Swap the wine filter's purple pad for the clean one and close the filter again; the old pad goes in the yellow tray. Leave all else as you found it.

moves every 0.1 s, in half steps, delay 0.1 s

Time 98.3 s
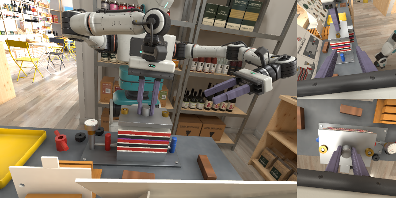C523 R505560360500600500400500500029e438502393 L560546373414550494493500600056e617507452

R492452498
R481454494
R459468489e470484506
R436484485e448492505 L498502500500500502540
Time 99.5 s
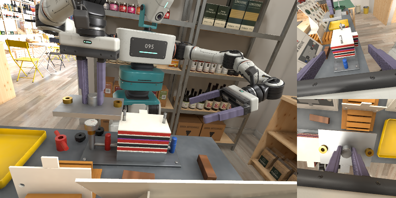C523 R462550342501600501400501500029e415500397 L547559367407535494494500600128e610522444

R465528425e544512487 L449542479499498516500
R476552440e537524487 L444536482499498516500
R487576465e517536489 L436528485499500516500
R495592485e495542495 L433522488497500514500
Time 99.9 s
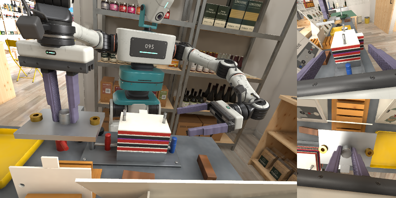C523 R454559327500600501400500500029e422505394 L535568362403523493493500600128e602532438

R501592496e491540496 L430516492498498508500
R502582500 L431514496
R504568503 L437510497
R502554502 L446510497500500500500e478502487
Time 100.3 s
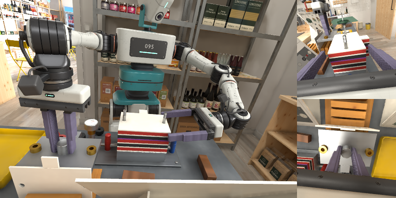C523 R454580326500600500400500500029e421515394 L519572361402517493493500600128e596536435

R502538500 L458506497
R502524500 L469504500
R502508502 L485502501
L496500501
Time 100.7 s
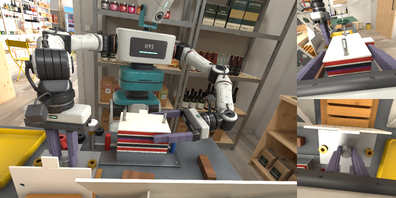C523 R454589326500600500400500500029e421518393 L511574360402517493493500600128e593537434

R500498502500502500500
hold
hold
R500502500500500500523
